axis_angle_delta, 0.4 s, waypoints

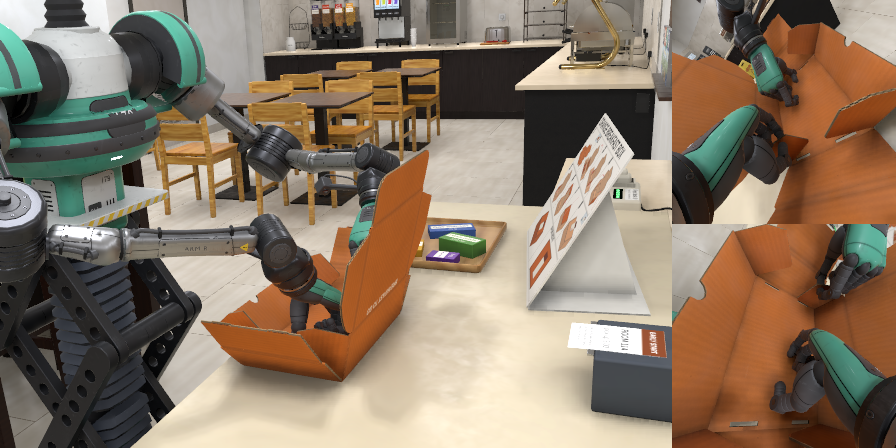R 461 -45 0, -3 -9 -100, 28 95 -10, 26, tips 16 18 106, 17 74 106, 6 44 75, -10 40 66, -21 39 60. L 491 110 52, 17 -7 -98, -14 99 -9, 0, tips 17 -41 105, 19 -56 109, 6 -45 63, -10 -43 56, -22 -42 51. Base. Camera 943 -921 495, -43 86 -28, 90 43 -5

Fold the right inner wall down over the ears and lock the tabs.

right position: -0.2 -0.3 -1.5; rotation: -0.89 0.45 -0.01 2.3; gripper: 3.4; thumb: 0.0 0.0 0.0; index: -0.3 1.6 0.6; middle: 0.0 0.0 0.0; ring: 0.0 -0.1 0.0; little: 0.0 0.0 0.0
left position: -0.3 -0.2 -0.7; rotation: -0.21 0.79 -0.58 0.7; thumb: 0.4 -1.3 -0.6; index: 0.3 1.3 -1.0; middle: 0.0 0.0 0.0; ring: 0.0 0.1 0.0; little: 0.0 0.0 0.0
base: 0.0 0.0 0.0
